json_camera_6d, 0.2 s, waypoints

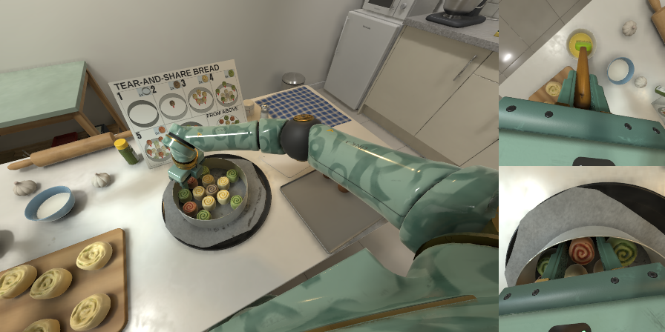R -201 53 629, -16 56 82, 45 -70 56, 45. L -679 85 251, -24 49 84, 45 -71 54, 19. Base. Head -23 51. Camera 549, 0 -63 -78
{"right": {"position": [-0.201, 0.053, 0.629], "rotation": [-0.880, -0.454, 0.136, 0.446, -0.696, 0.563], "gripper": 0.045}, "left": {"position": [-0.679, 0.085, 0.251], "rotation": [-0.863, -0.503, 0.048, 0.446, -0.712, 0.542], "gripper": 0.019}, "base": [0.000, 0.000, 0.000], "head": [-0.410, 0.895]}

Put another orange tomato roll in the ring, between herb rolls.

{"right": {"position": [-0.201, 0.052, 0.629], "rotation": [-0.880, -0.455, 0.136, 0.447, -0.696, 0.562], "gripper": 0.048}, "left": {"position": [-0.679, 0.085, 0.251], "rotation": [-0.863, -0.503, 0.048, 0.446, -0.712, 0.542], "gripper": 0.010}, "base": [0.000, 0.000, 0.000], "head": [-0.410, 0.895]}
